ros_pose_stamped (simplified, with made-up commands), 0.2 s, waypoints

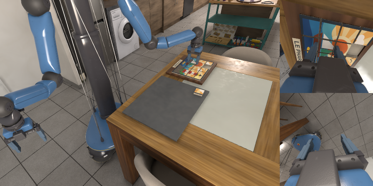R 445 -457 855, 0 0 -100, 0 -100 0, 94. L 257 653 794, 0 0 -100, 92 40 0, 56. Base. Camera 1068 -208 1452, -69 33 -64, 49 87 -8
right_pose: {position: {x: 0.4453, y: -0.4572, z: 0.8546}, orientation: {x: -1.000, y: 0.000, z: 0.000, w: 0.000}}
right_gripper: {position: 0.0940}
left_pose: {position: {x: 0.2570, y: 0.6534, z: 0.7940}, orientation: {x: -0.546, y: -0.837, z: 0.001, w: 0.001}}
left_gripper: {position: 0.0563}
base: {forward: 0.0000, left: 0.0000, turn_left: 0.000}

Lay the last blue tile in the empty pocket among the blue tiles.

right_pose: {position: {x: 0.4454, y: -0.4571, z: 0.8547}, orientation: {x: -1.000, y: 0.000, z: 0.000, w: 0.000}}
left_pose: {position: {x: 0.2589, y: 0.6525, z: 0.7987}, orientation: {x: -0.550, y: -0.835, z: 0.001, w: 0.001}}
left_gripper: {position: 0.0663}
